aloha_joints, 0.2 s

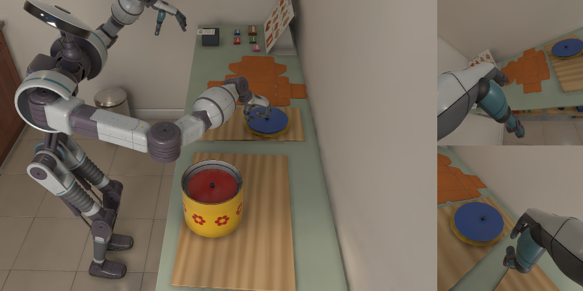R joints 105 20 -87 82 58 -62 46, 853 96 152, -1 0 -100, 93 38 -1, 11, tips 24 36 133, 26 80 135, 9 54 93. L joints 1 65 64 135 71 -109 37, 404 554 370, 0 1 -100, -92 -38 0, 119, tips 21 14 152, 30 -130 154, 6 -130 154. Torso joints 491. Base. Camera 796 -1473 1373, -6 75 -66, 100 6 -2
[0.019, 1.142, 1.119, 2.349, 1.242, -1.900, 0.643, 1.00, 0.021, 0.014, 0.152, 0.030, -0.130, 0.154, 0.006, -0.130, 0.154, 1.825, 0.344, -1.521, 1.423, 1.017, -1.082, 0.803, 0.09, 0.024, 0.036, 0.133, 0.026, 0.080, 0.135, 0.009, 0.054, 0.093, 0.491, 0.000, 0.000, 0.000]

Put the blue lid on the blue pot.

[0.020, 1.141, 1.119, 2.348, 1.243, -1.899, 0.643, 1.00, 0.021, 0.014, 0.152, 0.030, -0.130, 0.154, 0.006, -0.130, 0.154, 1.808, 0.232, -1.525, 1.283, 1.014, -1.031, 0.752, 0.10, 0.024, 0.036, 0.133, 0.026, 0.080, 0.135, 0.009, 0.054, 0.093, 0.491, 0.000, 0.000, 0.000]
